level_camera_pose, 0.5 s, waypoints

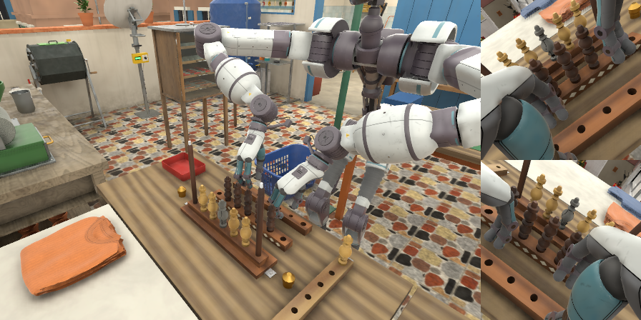R 44 544 839, 7 100 -6, -62 0 -78, 46, tips 22 24 153, 34 91 155, 8 91 154. L 151 578 718, -5 100 7, 86 0 52, 49, tips 22 -23 153, 34 -93 155, 10 -91 154. Base. Camera 623, 0 49 87, 100 0 0
R511636460507600494438500422046t500500500i500500500m500500500 L538644430495600507586500552049t500500500i500500500m500500500 B500500500

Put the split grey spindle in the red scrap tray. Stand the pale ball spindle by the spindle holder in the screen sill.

R504614445509599492434500425045i500499500m501501501 L547625415497600505582500557044t499496500i499503500m499501500
